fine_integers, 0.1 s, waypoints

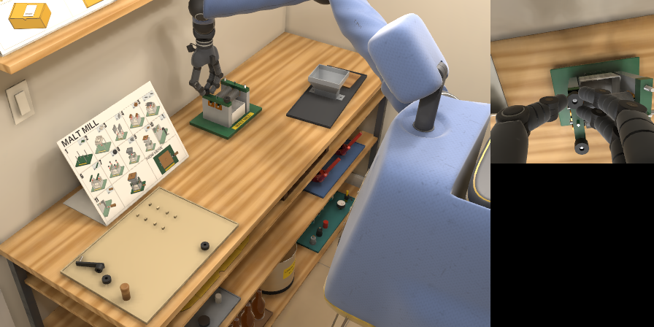R 953 -489 150, 1 0 -100, -23 -97 0, 13, tips 0 -18 176, 15 18 178, -15 17 177. Base. Camera -146 1031 1297, 41 -67 -63, -85 -53 1
95310,-48862,14960,-31161,3652,-95,1310,0,-1785,17562,1517,1829,17765,-1517,1719,17725,0,0,0

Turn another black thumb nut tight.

95506,-49014,14954,-28368,13423,-93,67,0,-691,17164,1517,857,17470,-1517,919,17425,12,73,1
